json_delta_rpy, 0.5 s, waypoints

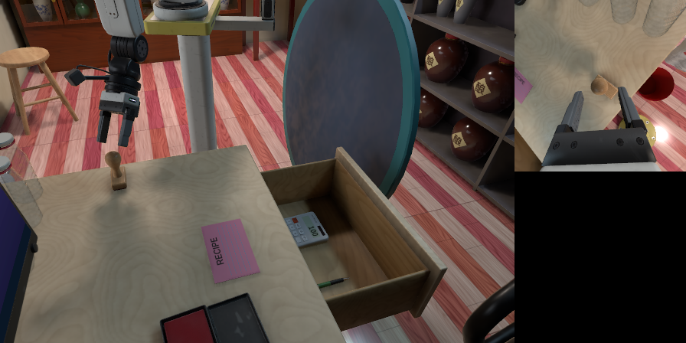R 463 -92 286, 61 -16 -77, -44 -88 -16, 52. Camera 1060 209 683, -78 -1 -62, -2 100 1

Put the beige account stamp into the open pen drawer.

{"arm": {"position": {"x": 26.6, "y": -4.3, "z": -44.0}, "rotation": {"roll": 0.0, "pitch": 0.1, "yaw": 0.1}}}
